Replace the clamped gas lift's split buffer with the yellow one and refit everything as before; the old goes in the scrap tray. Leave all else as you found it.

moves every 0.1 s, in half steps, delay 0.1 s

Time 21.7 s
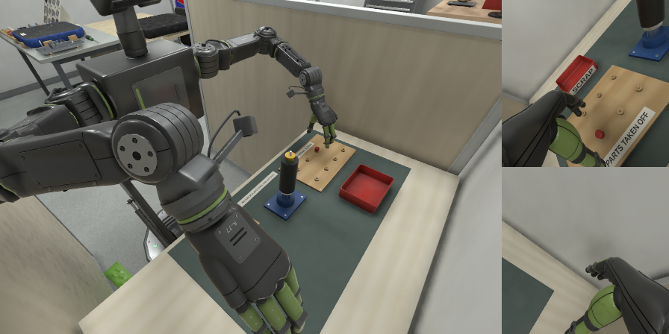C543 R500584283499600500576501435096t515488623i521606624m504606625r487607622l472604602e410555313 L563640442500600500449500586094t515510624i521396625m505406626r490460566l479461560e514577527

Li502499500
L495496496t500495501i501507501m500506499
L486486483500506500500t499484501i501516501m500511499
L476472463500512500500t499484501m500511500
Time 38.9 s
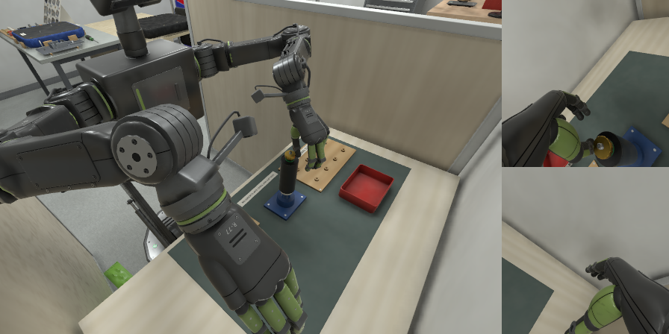C543 R500584283499600500576501435096t515488623i521606624m504606625r487607622l472604602e409554313 L533607375500600500448500585044t508481624i524422625m506422625r490460566l478461560e537562471

L473498510t504509501
L473498503t505500501
L475498513t505489500i500503500m500503500l500500499
L478498526t505481498i499506500m500506499r500500497l501499498
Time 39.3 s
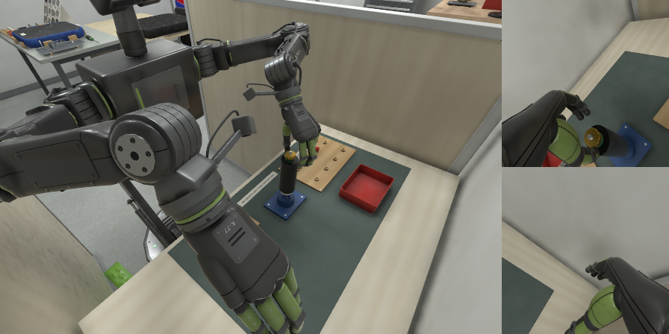C543 R500584282499600500576501435096t515488623i521606624m504606625r487607622l472604602e409554313 L527607377500600500448500586049t513487625i524422625m506422625r490460566l478461560e537561472

L488496522t504476496i499509499m500509498l501500497
L495496510t501503500i500499500m500499500r500500501l500500501
Lr500500502l500500502
Lt499511502i501498501m500497502l500500502
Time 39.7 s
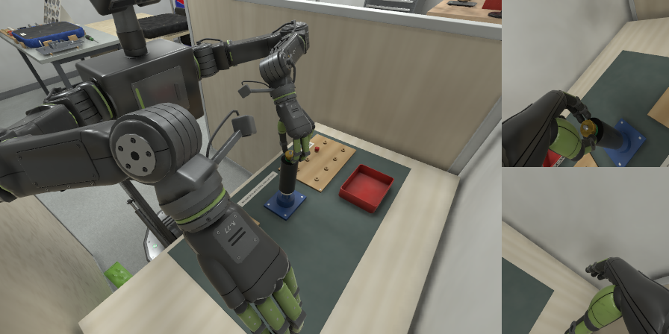C543 R500584283499600500576501435096t515488623i521606624m504606625r487607622l472604602e409554313 L526607380500600500448500586037t515478624i523425625m506425625r490460565l479461559e537561474

Lt500503500m500501500r500500501
L498500501t500499500i500502500m500502500
hold
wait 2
Lt500489500i500512500m500512500
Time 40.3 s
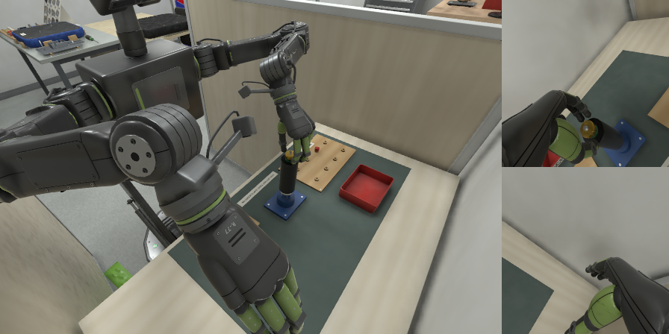C543 R500584282499600500576501435096t515488623i521606624m504606625r487607622l472604602e409554313 L526607379500600500448500586039t515480624i524426625m506426625r490460566l479461560e537562474

hold
Lt500492500i500508500m500507500
Lt500497499i500500499m500500499r500500499
Lt501492498i499501499m500502498r500500497l500500498
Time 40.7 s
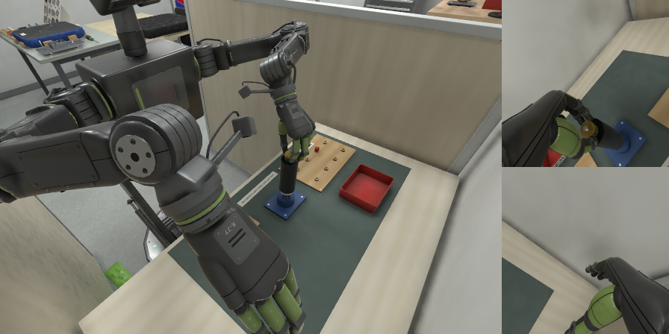C543 R500584282499600500576501435096t515488623i521606624m504606625r487607622l472604602e409554313 L526607379500600500448500586023t515474625i524436626m506435626r490460566l479461560e537562474

Lt501490497i499503499m500504498l501500497
Li499504499r500500497
Lt500490497i500506498m500506498r500500497l501499497
Lt500490498r500500497
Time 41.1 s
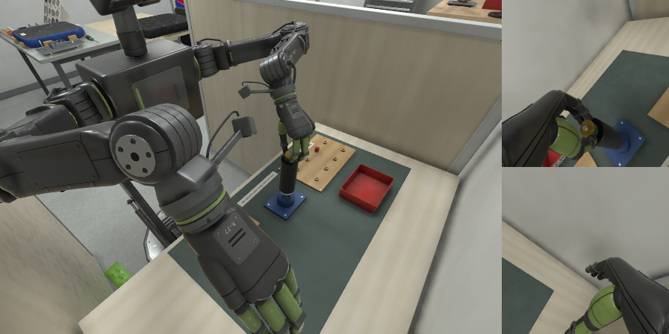C543 R500584282499600500576501435096t515488623i521606624m504606625r487607622l472604602e409554313 L526607379500600500448500586022t516472624i524435625m506434625r490460562l479461556e537562474

Li499505499r500500497l500500498
Lr500500497l500500498
hold
Lr500499497l500499498
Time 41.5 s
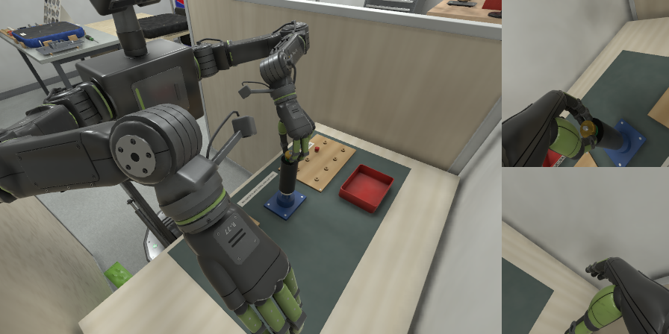C543 R500584282499600500576501435096t515488623i521606624m504606625r487607622l472604602e409554313 L526607379500600500448500586022t515472624i523436625m506435625r490460559l479460554e537562474

L499496503
hold
L498496501r499499499l500499499
hold
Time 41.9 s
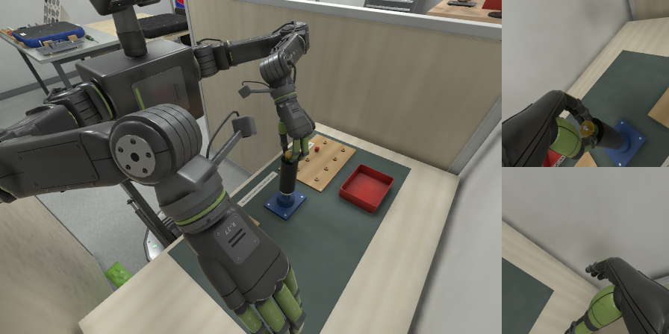C543 R500584282499600500576501435096t515488623i521606624m504606625r487607622l472604602e409554313 L526607380500600500448500586022t515472624i523436625m506434625r490459557l478459552e537561474

hold
L498484501r500499499l500499499
L499468503
L500450504
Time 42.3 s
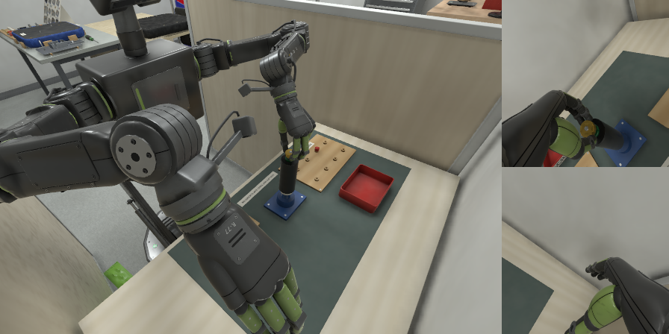C543 R500584282499600500576501435096t515488623i521606624m504606625r487607622l472604602e409554313 L526604380500600500448500586022t515472624i523436625m506434625r490458556l478458551e536560474

L505444508
L527470528
L550506549
L563534562e495526570
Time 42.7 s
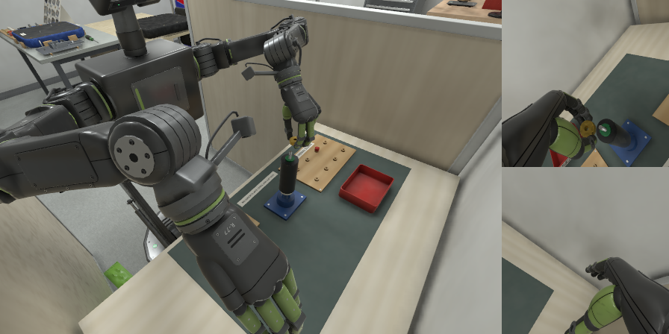C543 R500584282499600500576501435096t515488623i521606624m504606625r487607622l472604602e409554313 L532598385500600500448500586022t515472624i523436625m506434625r490458556l478458551e536560481

L565544565
L564546563
L563546562
L564546563
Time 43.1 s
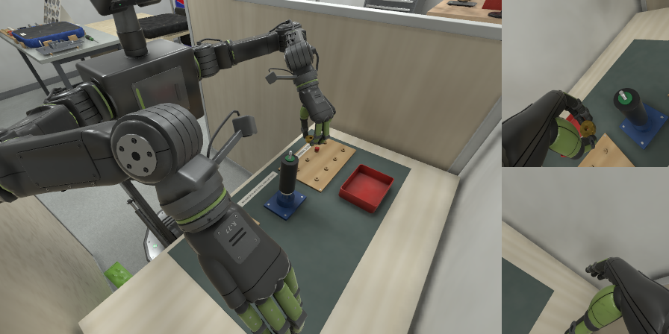C543 R500584283499600500576501435096t515488623i521606624m504606625r487607622l472604602e409554313 L546608398499600500448500586022t515472624i523436625m506434625r490458556l478458551e533567496

L564546563
L564546563
L563546562
L563544562501500497500
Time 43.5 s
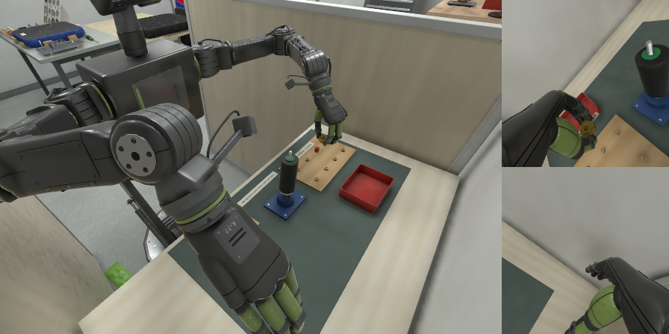C543 R500584283499600500576501435096t515488623i521606624m504606625r487607622l472604602e409554313 L558618410499600500448500586022t515472624i523436625m506434625r490458556l478458551e530571505

L563546562
L563548562e486508523
L558552558t499490497i500504499r500499500
L546562546
